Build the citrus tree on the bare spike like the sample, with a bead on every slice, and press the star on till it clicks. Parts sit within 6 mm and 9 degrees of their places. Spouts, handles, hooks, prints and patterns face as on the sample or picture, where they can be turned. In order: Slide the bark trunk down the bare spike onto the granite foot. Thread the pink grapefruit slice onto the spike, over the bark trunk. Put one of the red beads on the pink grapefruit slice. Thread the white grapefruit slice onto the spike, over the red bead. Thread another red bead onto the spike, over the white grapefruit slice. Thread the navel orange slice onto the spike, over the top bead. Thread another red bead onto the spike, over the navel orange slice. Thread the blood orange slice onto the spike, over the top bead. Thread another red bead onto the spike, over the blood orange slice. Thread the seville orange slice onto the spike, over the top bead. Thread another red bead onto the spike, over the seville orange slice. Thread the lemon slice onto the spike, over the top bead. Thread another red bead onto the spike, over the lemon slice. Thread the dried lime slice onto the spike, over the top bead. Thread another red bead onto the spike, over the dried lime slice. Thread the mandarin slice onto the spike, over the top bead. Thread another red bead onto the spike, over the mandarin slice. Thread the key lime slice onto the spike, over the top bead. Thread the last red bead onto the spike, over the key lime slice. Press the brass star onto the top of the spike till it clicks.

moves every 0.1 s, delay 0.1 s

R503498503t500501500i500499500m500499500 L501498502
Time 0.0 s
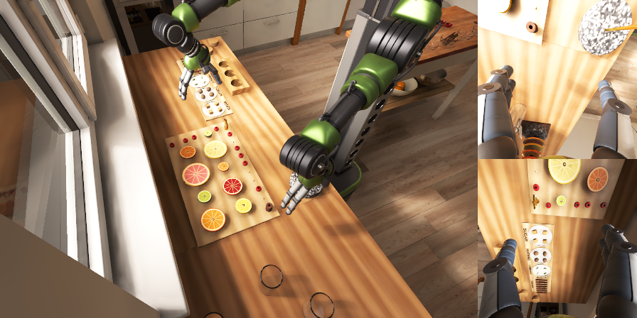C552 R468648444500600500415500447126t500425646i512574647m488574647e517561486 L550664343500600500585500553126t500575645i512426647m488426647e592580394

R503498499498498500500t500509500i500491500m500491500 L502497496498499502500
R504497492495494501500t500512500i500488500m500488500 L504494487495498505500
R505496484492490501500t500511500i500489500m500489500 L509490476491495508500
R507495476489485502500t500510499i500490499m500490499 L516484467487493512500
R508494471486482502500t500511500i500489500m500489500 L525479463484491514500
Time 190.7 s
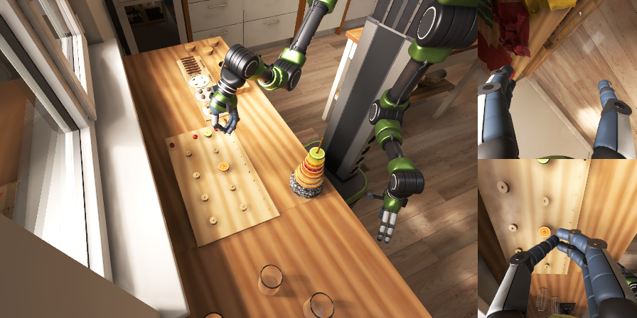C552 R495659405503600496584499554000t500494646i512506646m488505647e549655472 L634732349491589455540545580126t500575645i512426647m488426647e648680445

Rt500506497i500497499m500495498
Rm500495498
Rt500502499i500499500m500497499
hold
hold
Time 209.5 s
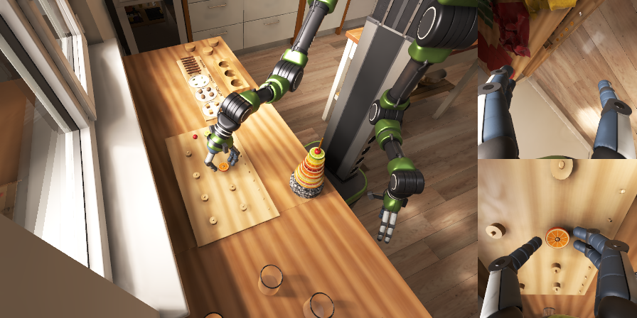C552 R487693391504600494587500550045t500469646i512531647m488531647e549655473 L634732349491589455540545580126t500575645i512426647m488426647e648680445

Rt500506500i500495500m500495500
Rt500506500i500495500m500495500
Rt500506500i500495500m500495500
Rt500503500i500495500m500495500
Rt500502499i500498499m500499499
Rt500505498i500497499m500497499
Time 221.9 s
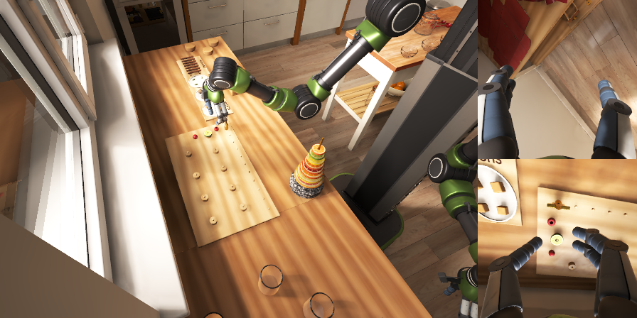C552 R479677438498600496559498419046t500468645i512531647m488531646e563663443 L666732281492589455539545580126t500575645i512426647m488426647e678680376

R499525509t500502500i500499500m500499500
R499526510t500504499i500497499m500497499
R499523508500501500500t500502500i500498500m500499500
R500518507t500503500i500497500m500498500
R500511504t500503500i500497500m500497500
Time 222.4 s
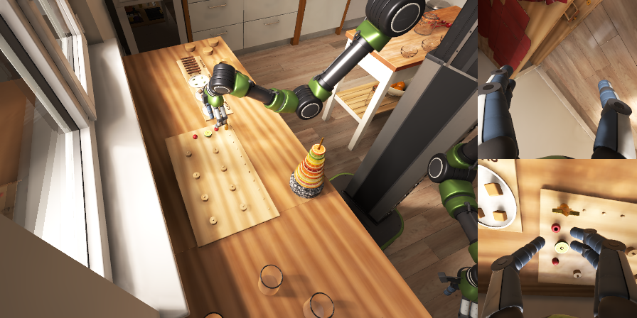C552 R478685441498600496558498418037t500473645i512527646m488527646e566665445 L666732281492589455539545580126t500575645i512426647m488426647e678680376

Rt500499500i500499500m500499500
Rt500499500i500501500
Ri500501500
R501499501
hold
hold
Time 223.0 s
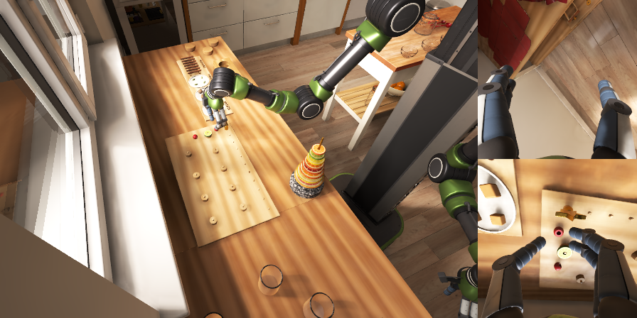C552 R478688442498600497557498418036t500473645i512526646m488526646e566666445 L666732281492589455539545580126t500575645i512426647m488426647e678680376

hold
R501509500t500504500i500496500m500497500
R501518499i500495500m500496500
R502523499t500504500
R501520499t500504500i500495500m500496500
R501512500t500504500i500495500m500496500
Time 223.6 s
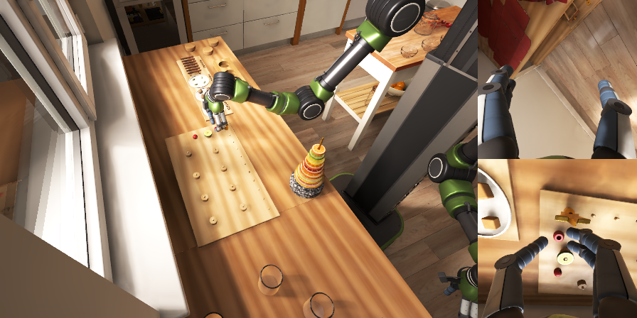C552 R478693442499600497557498418027t500477645i512521646m488522646e568667446 L666732281492589455539545580126t500575645i512426647m488426647e678680376

Rt500504500
Rt500504500i500495500m500496500
Rt500504500i500495500m500496500
Rt500504500
Rt500504500i500495500m500496500
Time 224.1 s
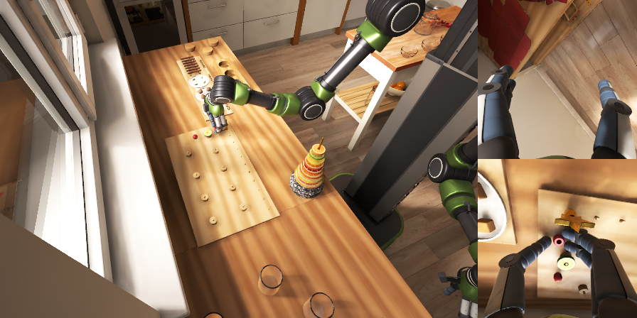C552 R478695442498600497557498418016t500483645i512515646m488517646e569667446 L666732281492589455539545580126t500575645i512426647m488426647e678680376

Rt500504500i500495500m500496500
Rt500505500i500495500
Rt500499500i500501500m500496500
R501498500t500502499i500498499m500499500
R501487499t500506498i500496498m500497499
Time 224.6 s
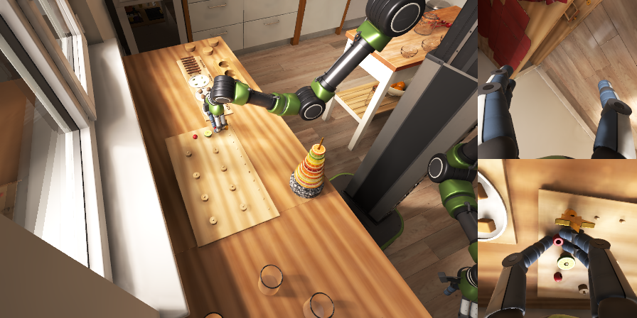C552 R478695442498600497557498418011t500485646i512512647m488514647e569667446 L666732281492589455539545580126t500575645i512426647m488426647e678680376

R503475498500498501500
R508465492499492501500t500505498
R514463485499485501500
R518468479499479501500m500497499
R521475476499476501500
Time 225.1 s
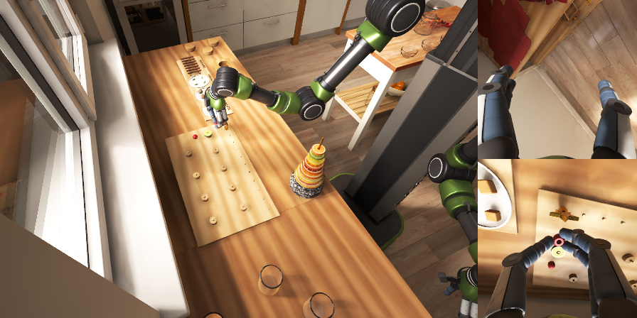C552 R480685439498600496564498423009t500486645i512511646m488513647e568667445 L666732281492589455539545580126t500575645i512426647m488426647e678680376

R522480475498474501500i500495499
R523483475498474502500
R522484475498474502500
R523485475498474502500t500504499i500495498m500496498
R522485475498474501500
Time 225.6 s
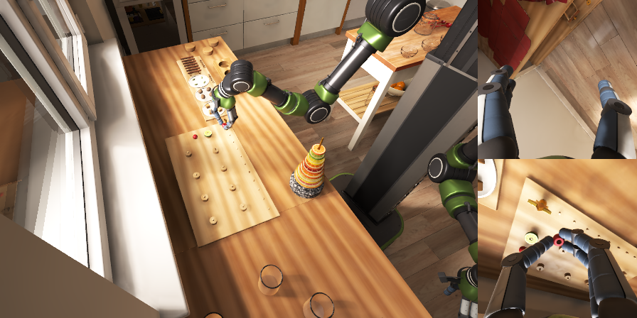C552 R488678430498600493586499449009t500486645i512511647m488513647e573670444 L666732281492589455539545580126t500575645i512426647m488426647e678680376

R522485475498474501500
R521486476499475501500t500505498m500497499
R520486477499477501500
R517488480499480501500
R515490483498483501500t500506498
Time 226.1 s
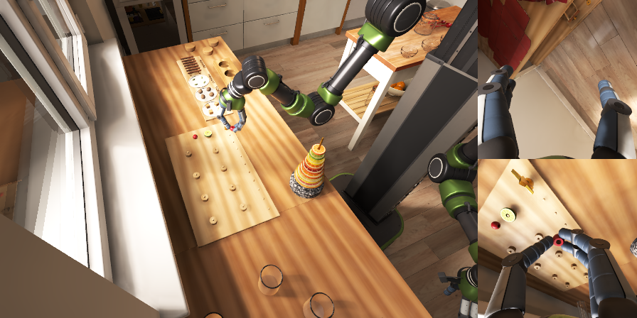C552 R496673420499600491598500480009t500486645i512511647m488513646e577671443 L666732280492589455539545580126t500575645i512426647m488426647e678680376

R512492488499487501500
R509494492499491500500i500495498
R506496495499495500500m500496499
hold
hold
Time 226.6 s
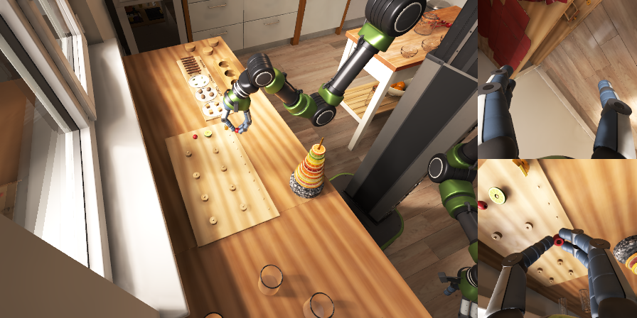C552 R500670416499599490600500495008t500486645i512511647m488513646e578672442 L666732280492589455539545580126t500575645i512426647m488426647e678680376

hold
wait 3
R501500499 B500499500
R501500498 B500498500
R502500497 B499497500
R502499496 B499496500
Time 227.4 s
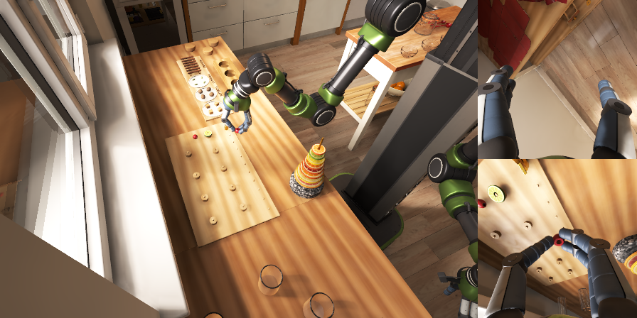C552 R500670415499599489600500495008t500486645i512511647m488513646e578672442 L666732281492589455539545580126t500575645i512426647m488426647e678680377

R504499495 B499495500
R504499494 B499494500
R504500493 B499493500
R504499492 B499492500
R505499491 B499491500
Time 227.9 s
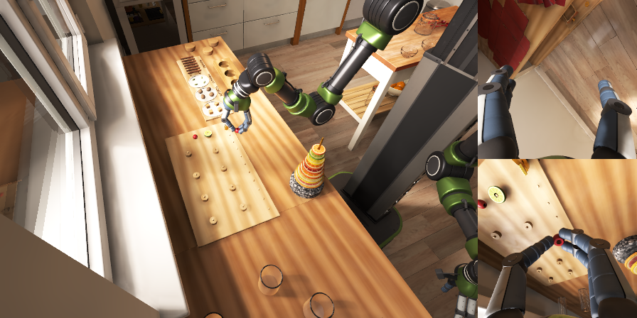C552 R500670416499599489600500495008t500486645i512511647m488513646e578672444 L665732283492589455539545580126t500575645i512426647m488426647e677680379

R505499490 B498491500
R506499489 B498490500
R507499488 B498490500
R507499487 B498489500
R507500485 B498488500
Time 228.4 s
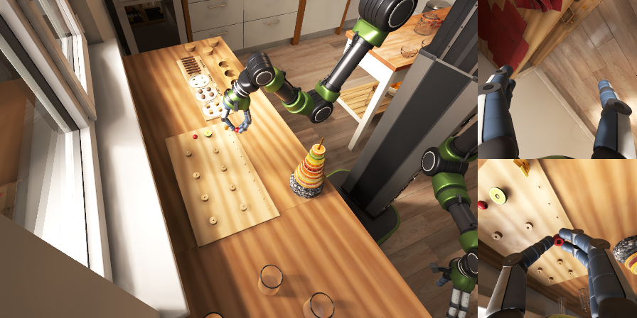C552 R500670416499599489600500495008t500486645i512511647m488513646e576672447 L663732288492589455539545580126t500575645i512426647m488426647e675680384

R507500485 B498487500
R508500484 B498486500
R508500484 B498486500
R509499483 B498485500
R509499482 B498485500
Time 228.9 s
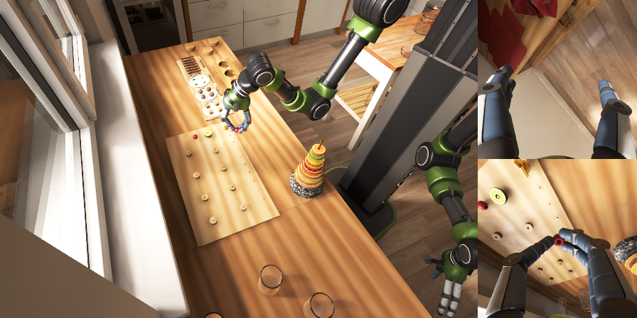C552 R500670416499599489600500495008t500486645i512511647m488513646e574672452 L660732295492589455539545580126t500575645i512426647m488426647e672680391

R509499481 B497484500
R509499481 B497484500
R510499480 B497484500
R510499480 B497484500
R510500479 B497483500
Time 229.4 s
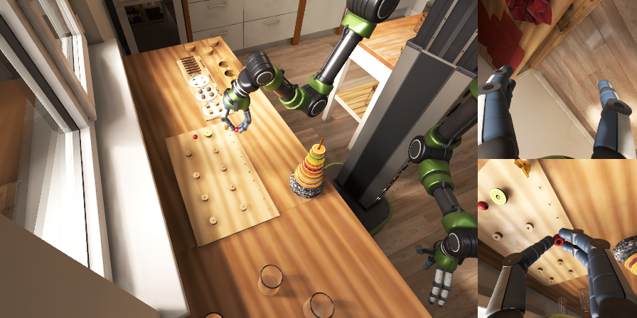C552 R500670417499599489600500495008t500486645i512511647m488513646e573672455 L657732302492589455539545580126t500575645i512426647m488426647e669680398

R510500478 B497482500
R510500479 B498482500
R510499479 B497482499
R510499478 B497482499
R510499478 B497482500
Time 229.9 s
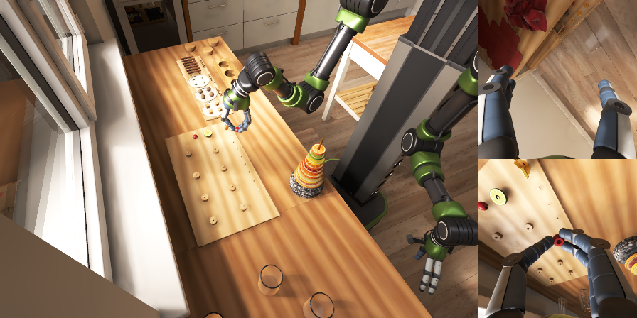C552 R500670417499599489600500495008t500486645i512511647m488513646e570671460 L653732310492589455539545580126t500575645i512426647m488426647e665680406

R511499478t500504499i500494498m500495498 B497482501
R511500478 B497482500
R511499478 B497482500
R510499479 B497482500
R510499478 B497482500
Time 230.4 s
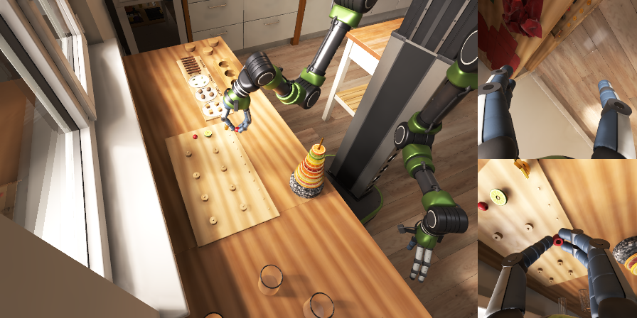C552 R500670417499599489600500495009t500486645i512510647m488512646e567670465 L650732319492589455539545580126t500575645i512426647m488426647e662680415

R510499479 B497482499
R510499479 B498483500
R510499479 B498483500
R510500479 B497484500
R510500480 B497484500
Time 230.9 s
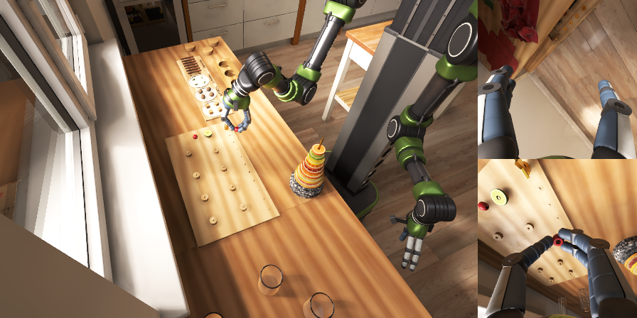C552 R500670417499599489600500495009t500486645i512510647m488512646e564669470 L646732327492589455539545580126t500575645i512426647m488426647e658680423

R510499481 B497484500
R510499481 B498484500
R508500482 B497485500
R508500483 B498486500
R508499483 B498486500
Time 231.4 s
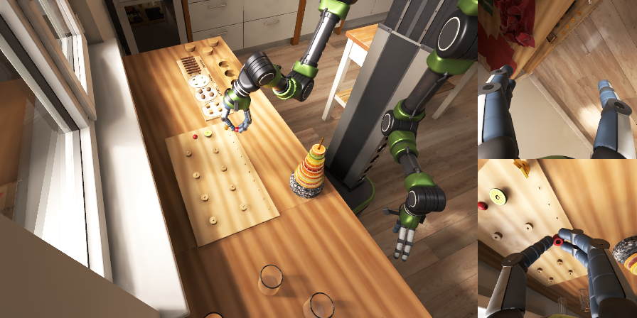C552 R500670417499599489600500495009t500486646i512510647m488512646e562668473 L643732335492589455539545580126t500575645i512426647m488426647e655680431

R509499484 B498487500
R508499485 B498487500
R507499486 B498488500
R507499486 B498489500
R506499487 B498490500
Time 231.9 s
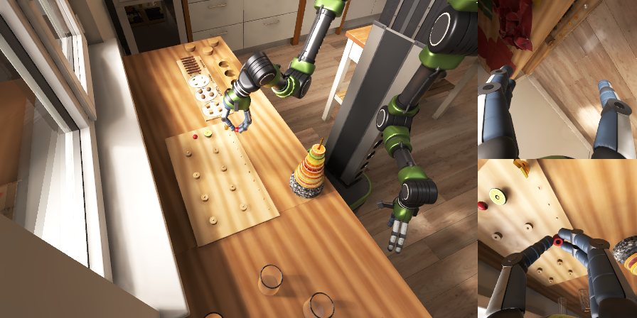C552 R500670417499599489600500495009t500486646i512510647m488512646e560666476 L640732341492589455539545580126t500575645i512426647m488426647e652680437

R506499488t500506498i500495498m500497499 B498490499
R506499489 B498491500
R505500491 B499492500
R505499492 B499493500
R504499492 B499493500
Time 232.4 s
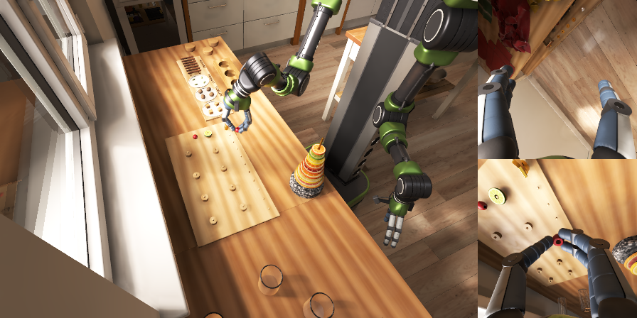C552 R500670416499599489600500495008t500486645i512510647m488512646e558665478 L638732346492589455539545580126t500575645i512426647m488426647e650680442

R503499493 B499494500
R504499495 B499495500
R503500496 B499497500
R503500497 B500497500
hold
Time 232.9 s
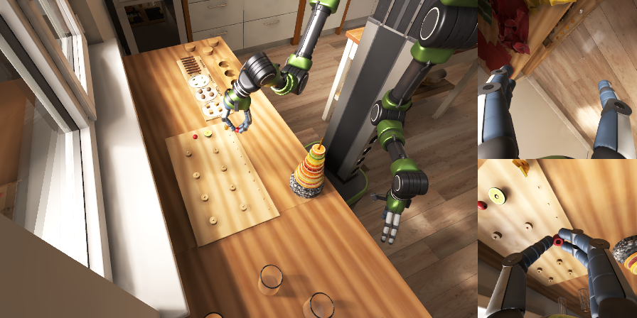C552 R500670416499599489600500495008t500486645i512510647m488512646e558664479 L637732349492589455539545580126t500575645i512426647m488426647e649680445

R501499499
hold
hold
hold
hold
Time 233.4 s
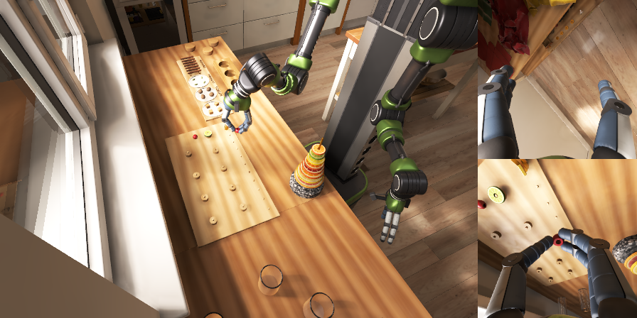C552 R500670416499599489600500495008t500486645i512510647m488512646e557664479 L637732349492589455539545580126t500575645i512426647m488426647e649680445

R502498500500499500500
R509493495500496500500
R520486488500491500500
R533477480500485500500
R544471473501479501500
